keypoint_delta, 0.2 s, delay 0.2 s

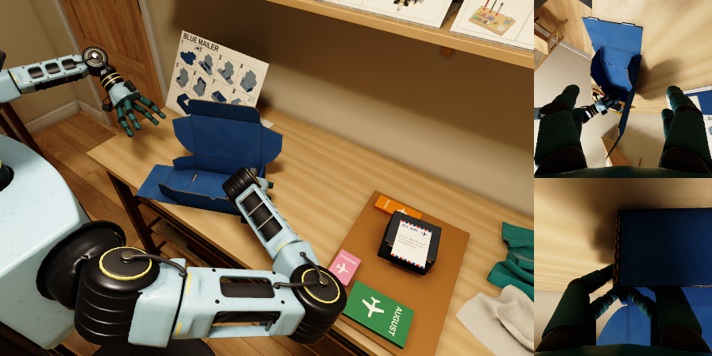R -17 693 617, 14 76 63, -98 1 21, 3, tips 18 -9 130, 19 10 130, -19 10 130, -19 -9 130. L -360 584 787, 60 67 -43, 26 34 90, 112, tips 18 66 131, 19 -65 131, -19 -66 131, -19 66 131. Base. Camera 743, 1 72 69, 100 -2 0

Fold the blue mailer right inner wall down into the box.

R465499479536501480549501488t500518491i500471482m500475486r500524486 L508514511525476496466534506i500499500m500500500r500500500 B500500500
